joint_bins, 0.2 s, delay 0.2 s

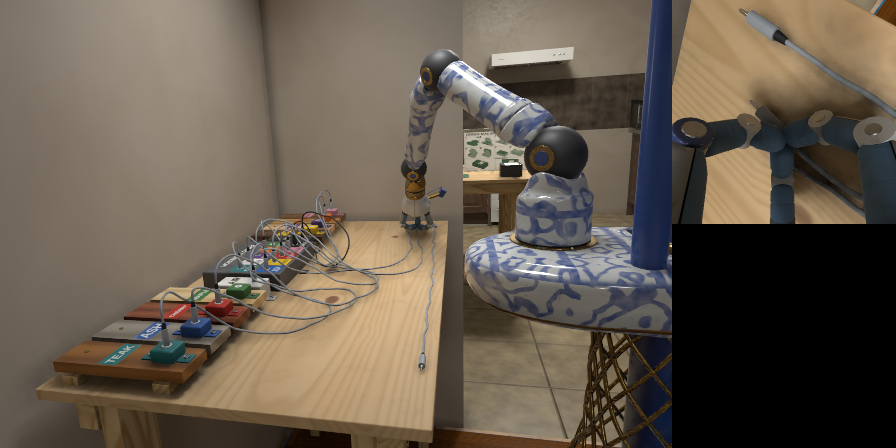R joints 37 51 -18 99 -47 10 -90, 368 -512 17, 2 -54 -84, 3 84 -54, 2, tips 0 -7 130, 9 4 132, -10 4 132. Torso joints 579. Base. Camera 248 988 395, 25 -94 -23, -97 -24 -6

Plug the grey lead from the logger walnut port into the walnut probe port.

133 120 134 129 129 135 122 0 128 128 128 128 128 128 128 128 128 128 128 128 128
